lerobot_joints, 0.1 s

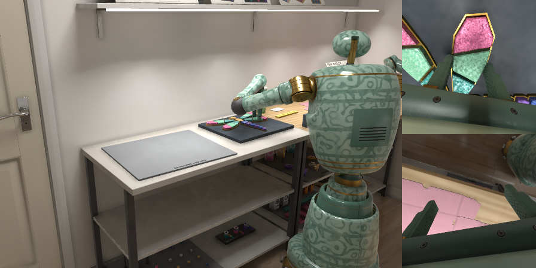R joints 73 84 -43 123 -133 133 109, 399 -401 152, 0 0 -100, -87 49 0, 110. L joints 62 54 -42 107 122 -137 15, 501 322 42, 0 0 -100, -98 -22 0, 51. Torso joints 214. Base. Camera -1482 906 638, 94 -12 -32, -13 -99 0
{"right_j1.pos": 73.0, "right_j2.pos": 84.0, "right_j3.pos": -43.2, "right_j4.pos": 122.7, "right_j5.pos": -132.6, "right_j6.pos": 132.6, "right_j7.pos": 108.9, "right_grip.pos": 100, "left_j1.pos": 62.4, "left_j2.pos": 53.5, "left_j3.pos": -42.5, "left_j4.pos": 106.9, "left_j5.pos": 121.8, "left_j6.pos": -136.9, "left_j7.pos": 14.8, "left_grip.pos": 47, "t1.pos": 214.0, "forward.pos": 0.0, "left.pos": 0.0, "turn_left.pos": 0.0}

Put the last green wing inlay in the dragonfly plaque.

{"right_j1.pos": 73.0, "right_j2.pos": 84.0, "right_j3.pos": -43.2, "right_j4.pos": 122.7, "right_j5.pos": -132.6, "right_j6.pos": 132.6, "right_j7.pos": 108.9, "right_grip.pos": 100, "left_j1.pos": 62.4, "left_j2.pos": 53.5, "left_j3.pos": -42.5, "left_j4.pos": 106.8, "left_j5.pos": 121.7, "left_j6.pos": -136.9, "left_j7.pos": 14.8, "left_grip.pos": 57, "t1.pos": 213.9, "forward.pos": 0.0, "left.pos": 0.0, "turn_left.pos": 0.0}
